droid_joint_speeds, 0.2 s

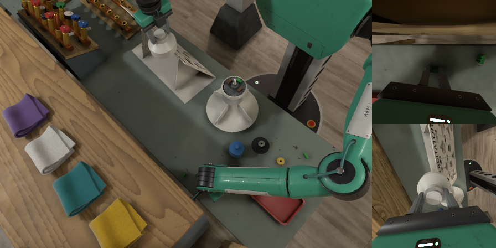R joints 112 68 -99 125 -76 94 -28, 446 -312 362, -1 1 -100, -100 8 1, 51. L joints 80 21 -113 72 -91 62 -135, 657 126 19, -1 0 -100, -14 -99 0, 21. Torso joints 658. Camera 757 266 1076, -19 -35 -92, -72 68 -11

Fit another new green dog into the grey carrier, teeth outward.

[0.00, 0.00, 0.00, 0.00, 0.00, 0.00, 0.00, 0.62, 0.06, 0.03, -0.01, 0.16, -0.03, 0.03, 0.15, 1.00, 0.001]
